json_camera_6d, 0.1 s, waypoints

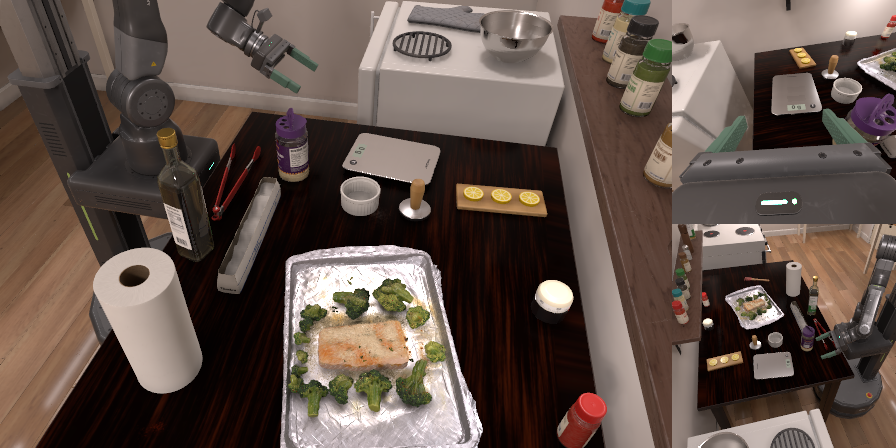R -79 -365 1279, 84 53 10, -32 64 -70, 110. Base. Camera 786, 0 -73 -68
{"arm": {"position": [-0.079, -0.365, 1.279], "rotation": [0.433, -0.553, -0.712, -0.322, 0.643, -0.695], "gripper": 0.110}, "base": [0.000, 0.000, 0.000]}

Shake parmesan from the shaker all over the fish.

{"arm": {"position": [-0.103, -0.349, 1.262], "rotation": [0.336, -0.479, -0.811, -0.546, 0.602, -0.582], "gripper": 0.110}, "base": [0.000, 0.000, 0.000]}
